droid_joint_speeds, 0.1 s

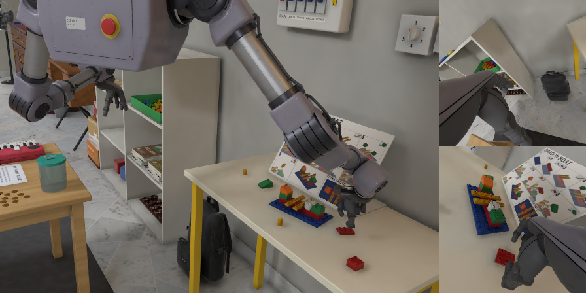R joints -9 43 72 75 -39 -49, 368 -544 36, 0 0 -100, 95 31 0, 25, tips 15 18 108, 23 74 109, 5 43 74, -11 40 66, -27 38 59. L joints 1 25 109 21 -71 9, 487 386 219, 0 0 -100, -100 0 0, 96, tips 15 12 123, 26 -105 124, 5 -106 125, -16 -106 122, -40 -102 103. Torso joints 547. Base. Camera -768 -575 647, 87 35 -34, 39 -92 5

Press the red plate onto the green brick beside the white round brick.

[0.23, -0.18, -0.39, 0.08, -0.02, -0.38, 0.73, 0.000, 0.000, 0.000, 0.000, 0.000, 0.000, 0.000, 0.000, 0.000, 0.000, 0.000, 0.000, 0.000, 0.000, 0.000, 0.00, 0.01, 0.00, 0.01, 0.00, 0.00, 0.00, 0.000, 0.000, 0.000, 0.000, 0.000, 0.000, 0.000, 0.000, 0.000, 0.000, 0.000, 0.000, 0.000, 0.000, 0.000, 0.000, 0.000, 0.000, 0.00]
